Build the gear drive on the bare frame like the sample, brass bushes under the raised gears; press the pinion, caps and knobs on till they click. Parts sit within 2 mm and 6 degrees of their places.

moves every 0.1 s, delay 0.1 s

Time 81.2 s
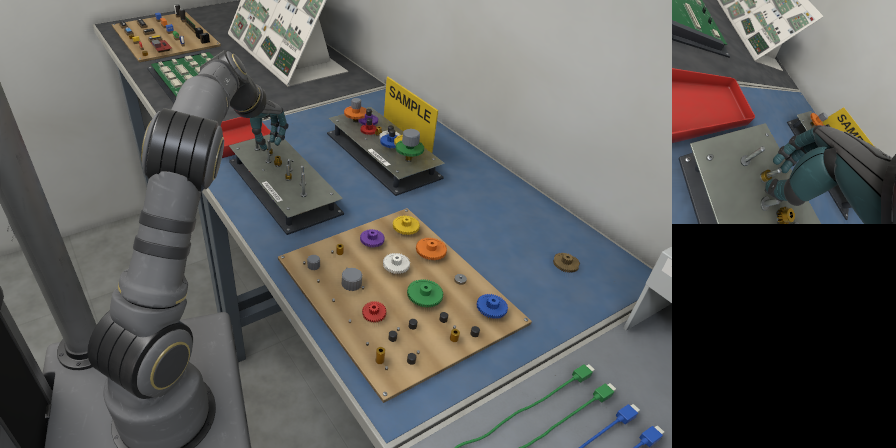C539 R466654495500600500564500577019t512524605i520555605m505554605e452597394

R526477454
R530481446500499500500
R533485441
R534488439499498500500
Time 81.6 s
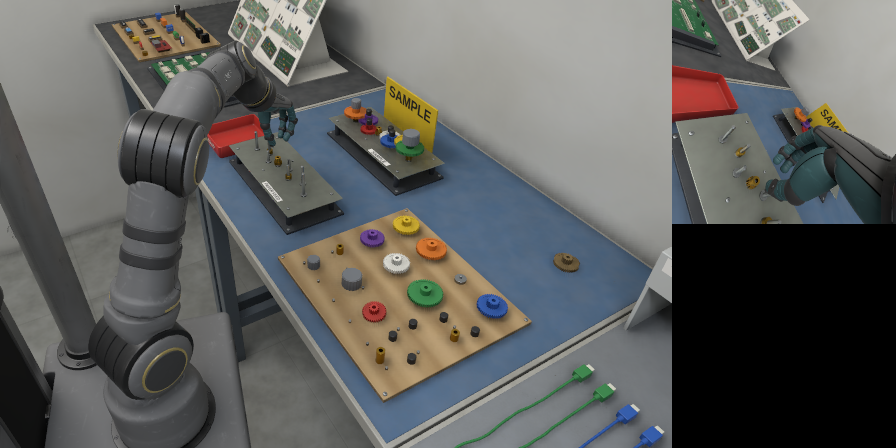C539 R473645482500600501563499578019t512524605i520555605m505554605e449591382

R534495440
R533503441
R532514442499499501500
R531522443
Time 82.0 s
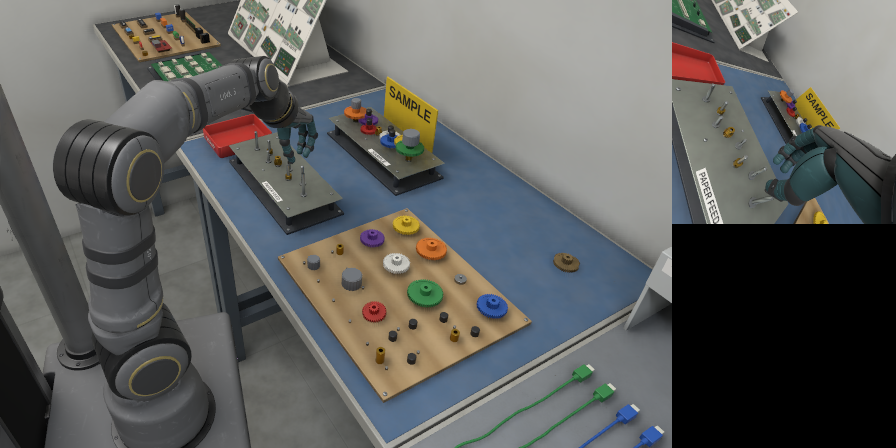C539 R484643463500600500562499579019t512524605i520555605m505554605e439587369

R531528444500499500500
R531531445500499500500
R529531447500498500500
R527529451
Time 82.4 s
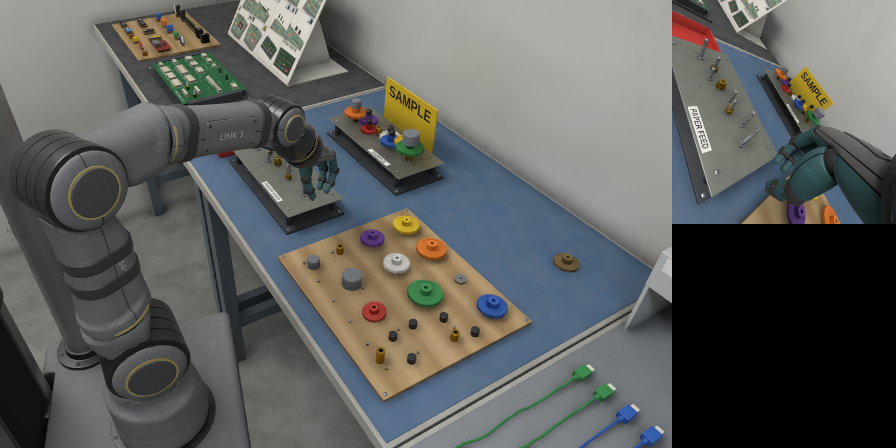C539 R494651445500600501561499579019t512524605i520555605m505554605e432586363

R522523461
R516517471
R509510484
R505504492
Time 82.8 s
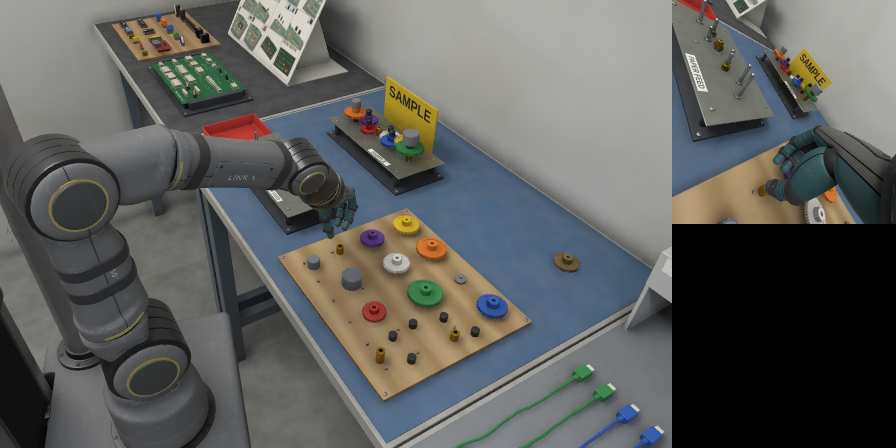C539 R501659431500600501560500580019t512524605i520555605m505554605e431586360

hold
hold
hold
hold
hold
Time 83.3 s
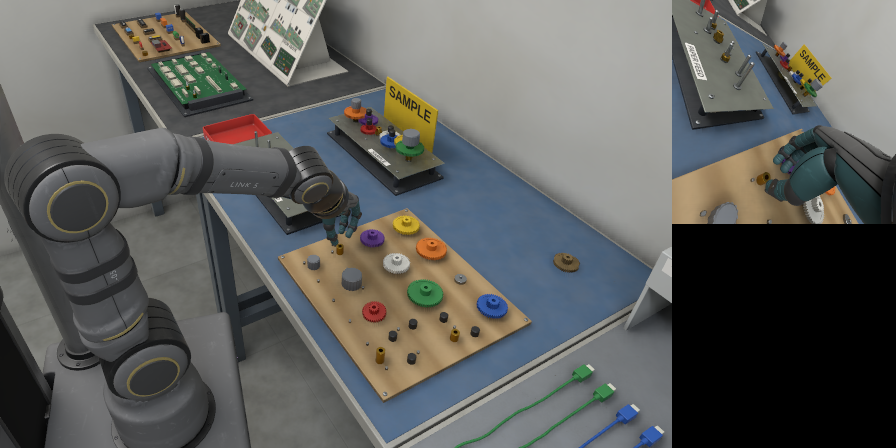C539 R502660429500600500560500580019t512524605i520555605m505554605e431586360

hold
R500500500
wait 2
R500508500
R501514500t501504500i500497500m500497500
R501519500t501506500i500495500m500495500
R501518499
